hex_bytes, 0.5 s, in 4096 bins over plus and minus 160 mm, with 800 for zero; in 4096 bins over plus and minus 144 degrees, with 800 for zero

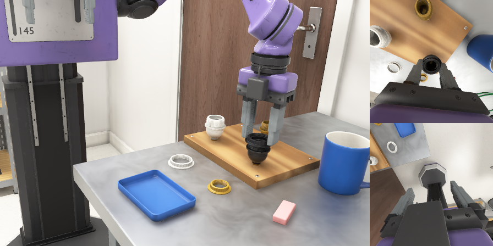R -226 61 690, 0 100 0, -87 0 -48, 94. L 156 257 637, 0 100 -1, 78 0 -62, 44. Camera 338, 2 35 94, 100 -4 0

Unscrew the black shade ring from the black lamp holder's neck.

8008008008008008000008007FD7FB801807478AE4
